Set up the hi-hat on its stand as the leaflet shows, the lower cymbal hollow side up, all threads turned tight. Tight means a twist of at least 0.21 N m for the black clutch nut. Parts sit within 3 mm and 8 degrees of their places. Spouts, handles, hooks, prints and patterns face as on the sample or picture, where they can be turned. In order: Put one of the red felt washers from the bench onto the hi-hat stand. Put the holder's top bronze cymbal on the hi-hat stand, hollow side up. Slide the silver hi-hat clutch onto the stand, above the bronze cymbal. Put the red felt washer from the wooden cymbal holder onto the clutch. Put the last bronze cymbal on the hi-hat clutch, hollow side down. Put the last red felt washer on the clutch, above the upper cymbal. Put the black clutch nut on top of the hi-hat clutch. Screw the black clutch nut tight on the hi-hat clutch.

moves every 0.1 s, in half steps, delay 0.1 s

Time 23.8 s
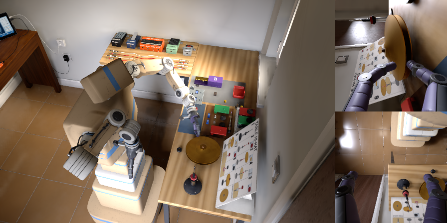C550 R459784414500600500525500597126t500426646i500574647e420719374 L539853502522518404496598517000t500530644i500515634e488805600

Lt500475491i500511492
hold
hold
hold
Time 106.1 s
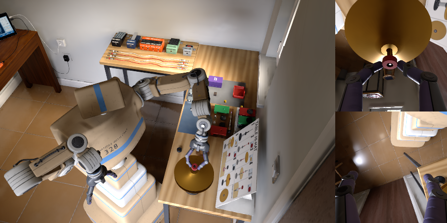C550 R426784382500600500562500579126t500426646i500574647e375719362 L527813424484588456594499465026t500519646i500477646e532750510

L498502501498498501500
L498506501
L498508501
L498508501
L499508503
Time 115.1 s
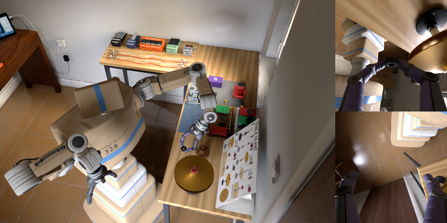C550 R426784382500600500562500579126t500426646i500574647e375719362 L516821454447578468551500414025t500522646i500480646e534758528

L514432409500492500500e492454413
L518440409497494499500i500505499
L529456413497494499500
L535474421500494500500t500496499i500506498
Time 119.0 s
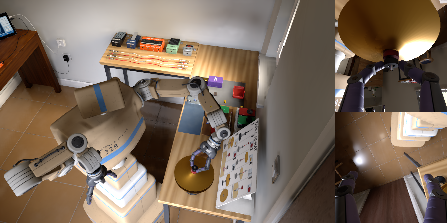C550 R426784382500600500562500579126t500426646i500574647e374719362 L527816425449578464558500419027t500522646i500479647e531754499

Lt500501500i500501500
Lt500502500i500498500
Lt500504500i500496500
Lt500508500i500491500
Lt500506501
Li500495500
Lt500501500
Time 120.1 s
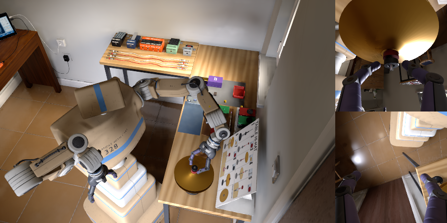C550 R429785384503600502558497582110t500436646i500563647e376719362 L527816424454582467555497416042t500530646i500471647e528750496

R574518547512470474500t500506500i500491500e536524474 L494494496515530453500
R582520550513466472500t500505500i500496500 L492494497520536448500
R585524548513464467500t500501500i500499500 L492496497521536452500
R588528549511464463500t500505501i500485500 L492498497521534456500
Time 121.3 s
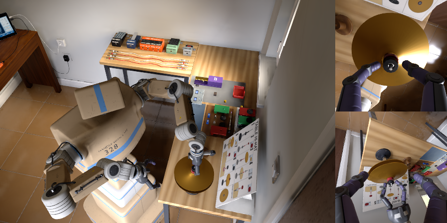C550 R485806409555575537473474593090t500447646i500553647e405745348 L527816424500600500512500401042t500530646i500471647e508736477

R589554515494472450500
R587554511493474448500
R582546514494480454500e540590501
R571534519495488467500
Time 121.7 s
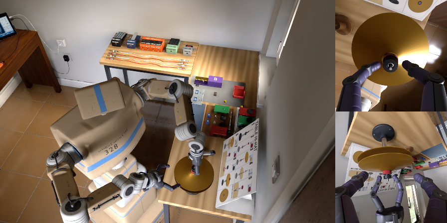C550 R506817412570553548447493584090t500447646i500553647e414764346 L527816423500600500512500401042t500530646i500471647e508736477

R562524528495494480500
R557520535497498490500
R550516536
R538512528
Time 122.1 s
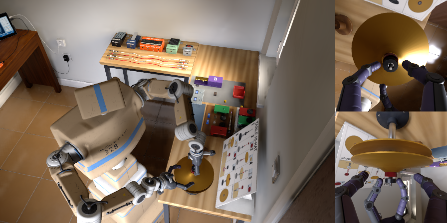C550 R519822418573548549444500583090t500447646i500553647e424771352 L527816424500600500512500401042t500530646i500471647e508736477

R523506520
hold
hold
hold
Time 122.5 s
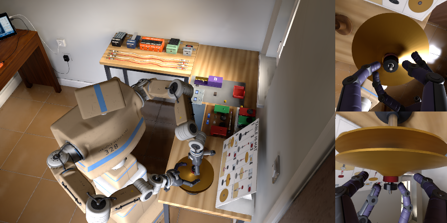C550 R522823421573548549444500583090t500447646i500553647e427772355 L527816424500600500512500401042t500530646i500471647e508736477

hold
hold
R496496502
hold
hold
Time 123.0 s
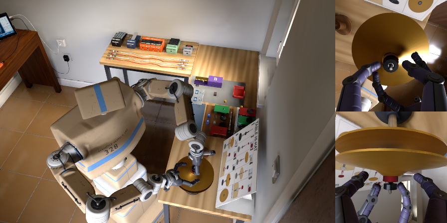C550 R522823421573548549444500583090t500447646i500553647e427772355 L527816424500600500512500401042t500530646i500471647e508736477

hold
R501506502
R501512502
R499510503
hold
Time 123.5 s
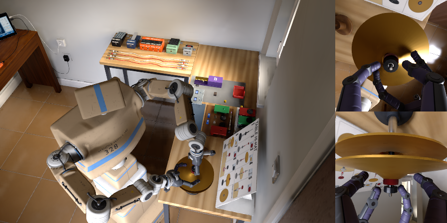C550 R522825421573548549444500583090t500447646i500553647e427774355 L527816424500600500512500401042t500530646i500471647e508736477

hold
Lt500498500i500504499
L496498502t500491498i500514496
Lt500490500i500510500
Ri500500499 Lt500492498i500511497
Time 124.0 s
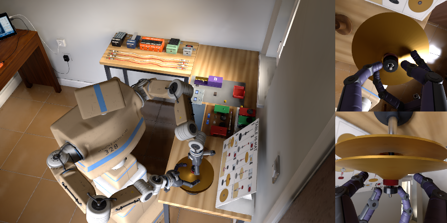C550 R522825421573548549444500583090t500447646i500553647e427774355 L527816424500600500512500401028t500523645i500478645e508736477

L498498501498500501500t500485494i500524490
Rt500500501 Lt500475487i500539477
Lt500474486i500540476
L496498502t500472486i500542475
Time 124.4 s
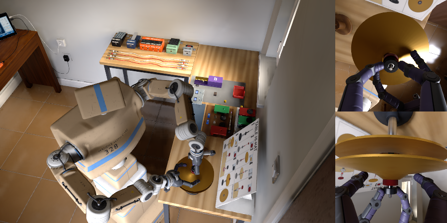C550 R522825421573548549444500583090t500446646i500553646e427774355 L527817424500600500512500401023t500520644i500481644e509736477

Ri500500501 Li500541476
Lt500473487
hold
Rt500500499
Ri500499500 L494496501500508500500
L494496501500548500500
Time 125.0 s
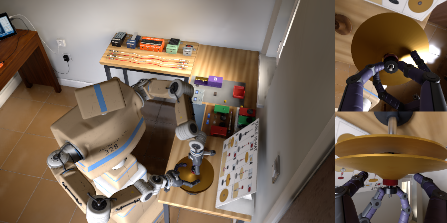C550 R522825421573548549444500583091t500446646i500553647e427774355 L527817424500600500511500401022t500519644i500481644e509736477

L492496502500588500500
R498500501 L492496502500610500500e491494495
L492496502500616500500e497502495
L492496502500614500500e497504495
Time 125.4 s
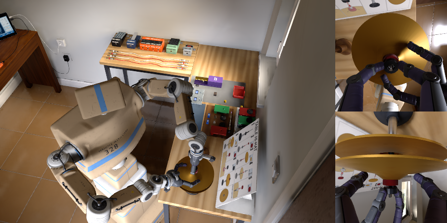C550 R522825421573548549444500583091t500446646i500553647e427774355 L527817423500600500450500413022t500519644i500481644e507734477

L493496503500614500500e497504495
R496500502 L493496503500614500500e493498495
L493496503500606500500t500479491i500532484e489492496
L494496505500570500500t500493497i500512496
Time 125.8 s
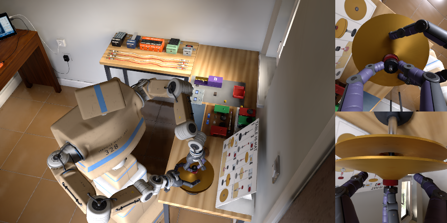C550 R522825421573547549444500583091t500446646i500553647e427774355 L527817423500600500403500477021t500519644i500481644e506733478

Rt500501501 Lt500501500i500499500
Lt500503500i500498500
Lt500502500
hold
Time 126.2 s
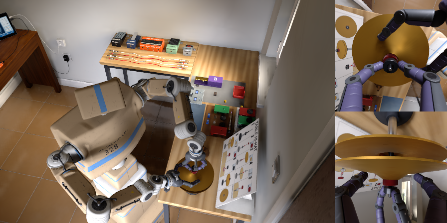C550 R522825421573547549444500583091t500446646i500553647e427774355 L526816423500600499400500498028t500521644i500477645e506732478

L499498503500494500500i500502499
Rt500501500 L499498503500456500500
L499498503500416500500i500503499
L497498504501394502500t500499500
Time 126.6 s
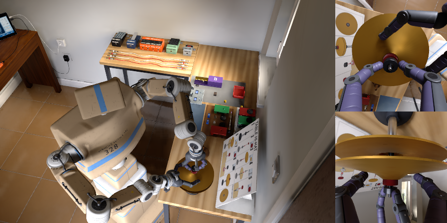C550 R522825421573548549444500583091t500446646i500553647e427774355 L526816423500600500403500476028t500522644i500477645e507733478

L496498502500392500500
Rt500502500 L496498502500390500500i500503500
L496498502500390500500
L496498502500390500500e505514491
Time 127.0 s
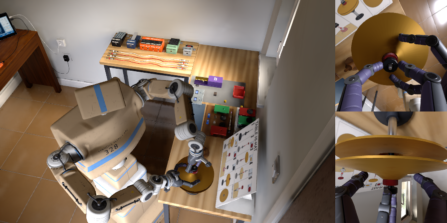C550 R522825421573548549444500583090t500447646i500553646e427774355 L526816424500600500458500409028t500521644i500477645e510737477

L496498502500390500500i500504499e499506494
L497498504500390500500e497502495
Ri500499501 L499498503500390500500
L498498501500392500500e499506494
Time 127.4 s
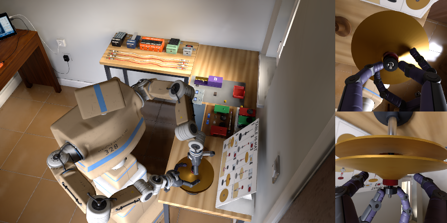C550 R522825421573548549444500583090t500447646i500553646e427774355 L526816424500600500526500404027t500522644i500478645e510738477

Rt500500499 L499498503500390500500e497502495
L496496502500390500500i500503499e494498496
L497498504500390500500e496502495
Ri500499500 L499498503500390500500e499506494
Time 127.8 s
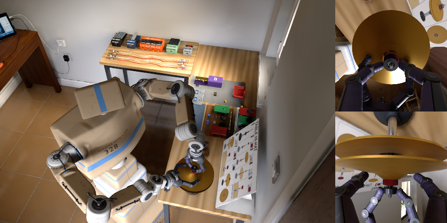C550 R522825421573548549444500583090t500447645i500553647e427774355 L526816423500600500588500452026t500522644i500479645e510737477

L497498504500390500500e500506496
Ri500499499 L497498504500392500500t500498499e500506496
R498500501t500500501 L497498504500390500500e497504495
Rt500500501 L497498504500390500500i500501499e497504495
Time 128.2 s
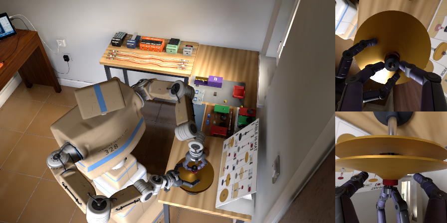C550 R522825421573548549444500583090t500447645i500553647e427774355 L526816423500600500595500530026t500523644i500480644e510738477

L496498502500390500500t500497499e498504496
L496498502498390501500e500504496
L496498502498392501500i500501500e498502496
L497498504500390500500t500496499i500500501e497502495
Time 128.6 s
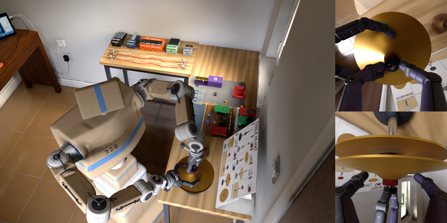C550 R522825421573548549444500583090t500446646i500553646e427774355 L526816423500600500536500593026t500523644i500480644e510738477

L496498502500390500500e498504492
Ri500499501 L496498502500392500500e499506494
L498498501500390500500t500498501i500504500e497506495
L498498501500392500500t500487496i500522492
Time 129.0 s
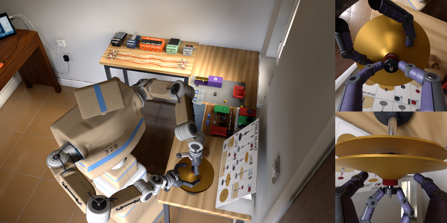C550 R522825421573548549444500583090t500446646i500553647e427774355 L526816423500600500457500590026t500521644i500479645e510738476

L499498503500398500500t500476490i500537481e500506496
L499498503498436501500t500472486i500540476
L497498504499476498500t500470485i500540476
Lt500471485i500539477
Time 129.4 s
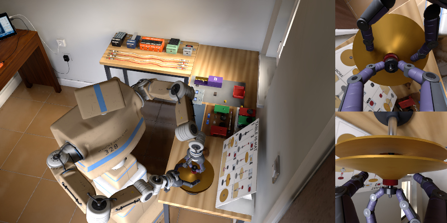C550 R522825421573548549444500583090t500447646i500553647e427774355 L526816423500600500420500560021t500520644i500482645e510738476

L497498504500500500500t500472486i500538478
L499498503500508500500t500474487i500537479
L499498503500546500500t500474488i500537480
L497498504500588500500
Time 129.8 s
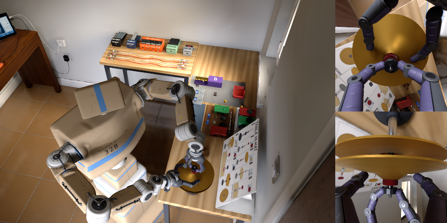C550 R522825421573548549444500583090t500446646i500553647e427774355 L526816423500600500423500564021t500519644i500482645e510738476

L497498504500610500500i500536480
R498502501 L499498503500614500500t500475488
Ri500500499 L499498503500616500500
L499498503502612499500i500535481
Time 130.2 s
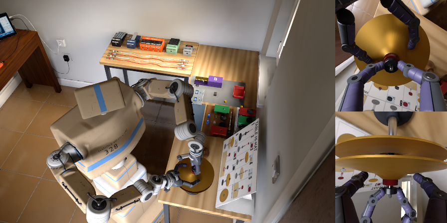C550 R522825421573547549444500583090t500446646i500553647e427774355 L526816424500600500491500600021t500519644i500482645e508734477

L498498501502614499500e494502492
L498498501500614500500
L498498501500614500500e502508495
L498498501500614500500
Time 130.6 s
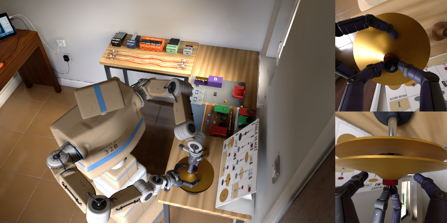C550 R522825421573547549444500583090t500446646i500553646e427774355 L526817424500600500568500573021t500519644i500482645e507734477

R498500501i500500501 L498498501500614500500e499506494
L497498499502614499500e499506494
Rt500500499 L497498499500616500500e499506494
L496498500500616500500e500504496
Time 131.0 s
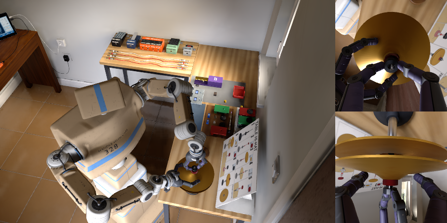C550 R522825421573548549444500583090t500447646i500553647e427774355 L527817424501600501600499500021t500519644i500482645e507734477

L496498500500614500500e500504496
L496498500500612500500e499504494
L496498500500614500500e499504494
Rt500500501 L494498501500616500500e499504494
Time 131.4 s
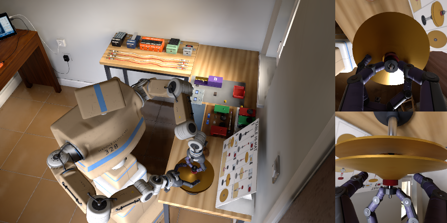C550 R522825421573548549444500583090t500446645i500553647e427774355 L527817424501600500567499426021t500519644i500482645e507734477

L494498501500616500500e499504494
L494498501500614500500e499504494
L494498501500614500500e499502494
L494498501500614500500e499504494
